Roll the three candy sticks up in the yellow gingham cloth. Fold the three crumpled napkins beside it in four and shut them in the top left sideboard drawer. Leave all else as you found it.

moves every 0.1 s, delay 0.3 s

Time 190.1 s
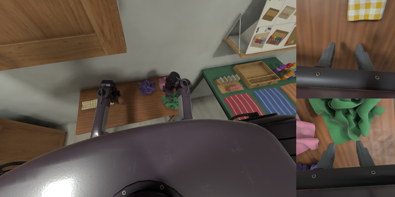C563 R535673344500600500495500400040e543622260 L438680336500600500479500598040e440621245 E488563

hold
hold
hold
hold
hold
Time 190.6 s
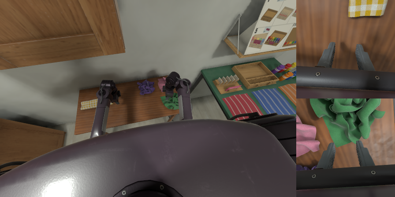C563 R536673344500600500495500400040e546622260 L439680336500600500479500598040e443621246 E488563

hold
E501500
E509500
E521500
E526500
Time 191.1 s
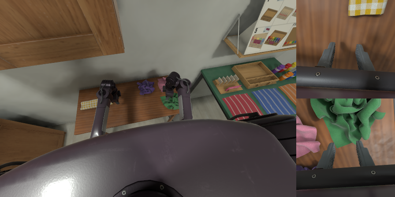C563 R536673344500600500495500400040e545622260 L439680336500600500479500598040e442621246 E488563

hold
hold
hold
hold
hold
